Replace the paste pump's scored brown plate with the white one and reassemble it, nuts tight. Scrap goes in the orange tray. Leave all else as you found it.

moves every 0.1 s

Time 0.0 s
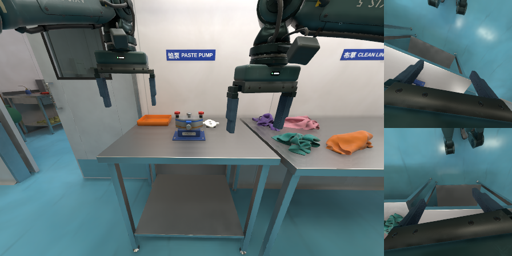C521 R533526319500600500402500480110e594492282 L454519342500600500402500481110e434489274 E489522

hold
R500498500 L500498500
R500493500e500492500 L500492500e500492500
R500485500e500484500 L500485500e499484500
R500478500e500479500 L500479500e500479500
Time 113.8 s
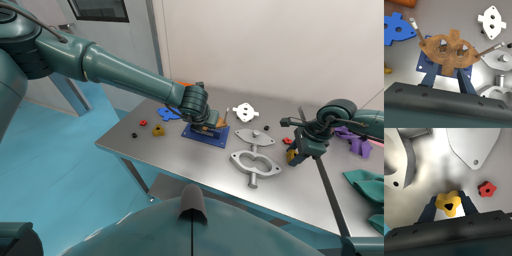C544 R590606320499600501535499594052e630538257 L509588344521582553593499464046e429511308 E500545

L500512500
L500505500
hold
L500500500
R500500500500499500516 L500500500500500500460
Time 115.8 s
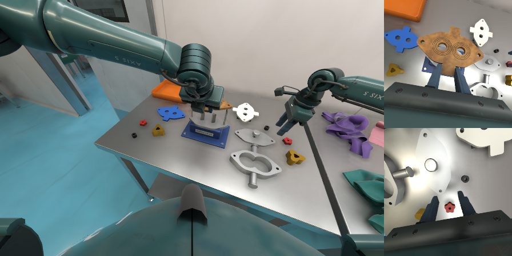C544 R585593349486599505534500594046e621534277 L509567344521583553593500464029e426500303 E500545

R491498557502500505500
R491498556502500506500 L500500501
R492498554503500506500
R493500548503500505500
R494504537502500505500
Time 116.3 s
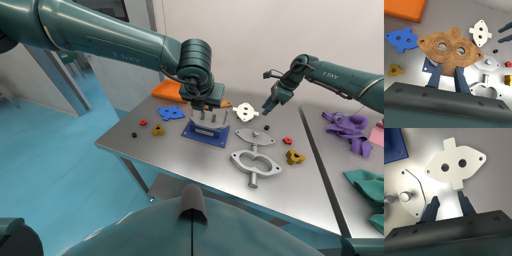C544 R581591379476597509534500594046e602536299 L509566344521582553593500464029e426500303 E500545

R496509521502500504500
R499510508 L500500500
R501505502
hold
hold
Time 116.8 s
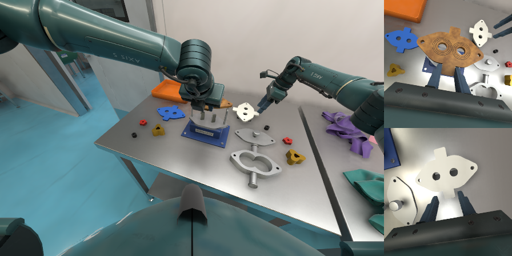C544 R580594384472595511534499594046e596539303 L509566344521582553593500464029e426500303 E500545

hold
R499512501 L493495503
R498523502 L484492507
R498524502 L471493513
R499517501 L461498518
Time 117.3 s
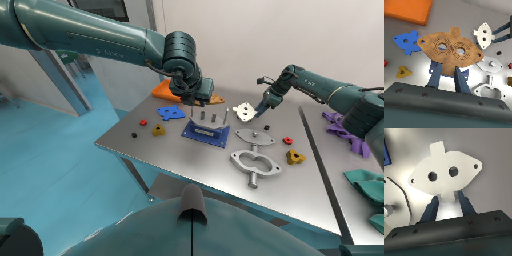C544 R579602385472595511534499594046e594543304 L500564348521582553593500464029e419500301 E500545

R500509500 L456500520e464506490
L454500521e464506488
L453500521e465509487
L453502521500499500500e467512487
L453502521e471512487
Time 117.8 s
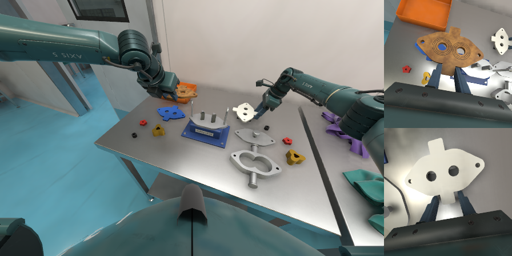C544 R579604385472595511534499594046e594544304 L475565359521582553593499464029e400506295 E500545

L453501521
L454502521
L455502521
L458502519
L463501516
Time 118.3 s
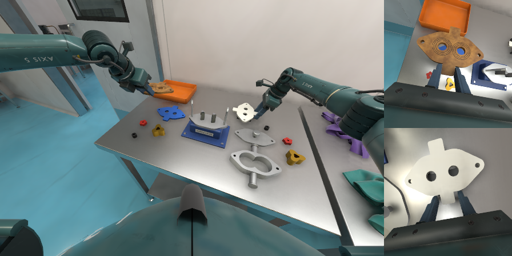C544 R579604385472595511534499594046e594544304 L451567370521582553593500464029e388513288 E500545

L473501512
L484501507
L493500503
L498499501500500500500
hold
